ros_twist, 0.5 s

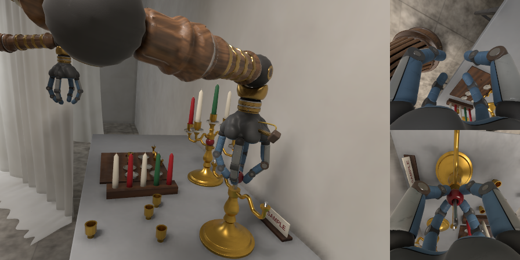R 625 -598 203, -1 1 -100, -42 91 1, 32, tips 0 -26 178, 26 0 179, 1 25 178, -25 0 178. L 471 359 259, 0 0 -100, 66 75 0, 59, tips 0 40 179, 39 0 179, 0 -39 179, -39 0 179. Camera 93 -936 468, 69 68 -24, 71 -69 11

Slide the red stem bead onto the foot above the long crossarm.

right_twist: {linear: {x: 0.000, y: 0.001, z: -0.039}, angular: {x: 0.00, y: 0.00, z: 0.00}}
right_gripper: {position: 0.017}
right_thumb: {thumb_x: 0.000, thumb_y: 0.000, thumb_z: 0.000}
right_index: {index_x: -0.001, index_y: -0.002, index_z: -0.002}
right_middle: {middle_x: -0.002, middle_y: 0.000, middle_z: 0.000}
right_ring: {ring_x: 0.000, ring_y: 0.000, ring_z: 0.000}
left_twist: {linear: {x: 0.000, y: 0.000, z: 0.000}, angular: {x: 0.00, y: 0.00, z: 0.00}}
left_gripper: {position: 0.059}
left_thumb: {thumb_x: 0.000, thumb_y: 0.000, thumb_z: 0.000}
left_index: {index_x: 0.000, index_y: 0.000, index_z: 0.000}
left_middle: {middle_x: 0.000, middle_y: 0.000, middle_z: 0.000}
left_ring: {ring_x: 0.000, ring_y: 0.000, ring_z: 0.000}
